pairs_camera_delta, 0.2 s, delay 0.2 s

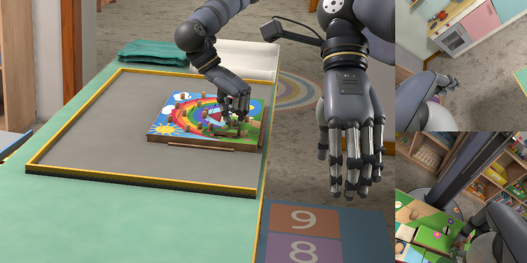R 84 -27 1542, -1 93 36, 95 12 -29, 1, tips 16 35 124, 16 59 126, 7 44 71, -10 40 63, -21 40 57. L 182 52 888, -5 93 37, -2 -37 93, 96, tips 15 12 123, 21 -106 124, 4 -106 125, -13 -107 122, -28 -104 102. Base. Camera 595, 5 -93 -37

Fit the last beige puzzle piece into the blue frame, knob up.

R: position x=-1 y=+9 z=+4 rotation rx=+0.0 ry=-0.1 rz=+0.1 grip=-1 thumb thumb_x=+0 thumb_y=+2 thumb_z=-1 index index_x=+0 index_y=-3 index_z=-1 middle middle_x=+0 middle_y=+0 middle_z=+1 ring ring_x=+0 ring_y=+0 ring_z=+0 little little_x=+0 little_y=+0 little_z=+0 | L: position x=+0 y=+0 z=+0
